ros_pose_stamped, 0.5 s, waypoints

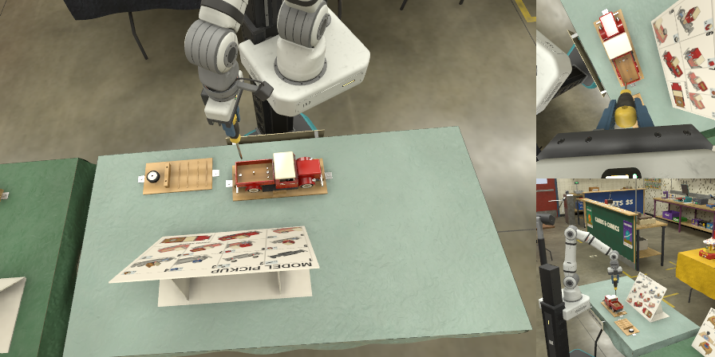R 255 -305 297, 0 -1 -100, 74 -67 1, 31. Base. Camera 658 -393 892, -37 14 -92, 48 88 -6
pose: {position: {x: 0.2553, y: -0.3047, z: 0.2971}, orientation: {x: 0.913, y: 0.407, z: -0.002, w: 0.006}}
gripper: {position: 0.0310}
base: {forward: 0.0000, left: 0.0000, turn_left: 0.000}

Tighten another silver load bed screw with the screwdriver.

pose: {position: {x: 0.2459, y: -0.2765, z: 0.2970}, orientation: {x: 0.563, y: 0.826, z: -0.003, w: 0.004}}
gripper: {position: 0.0218}
base: {forward: -0.0009, left: 0.0000, turn_left: 0.000}
